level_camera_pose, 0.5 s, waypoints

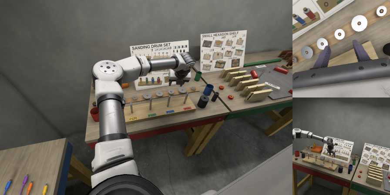R 181 504 608, 0 92 39, 100 2 -5, 58. Base. Head -24 46. Camera 628, 0 71 70, 100 0 0
R545626402500592539600502495058 B500500500 E500500

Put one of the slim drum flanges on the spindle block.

R543637412490590543597500523058
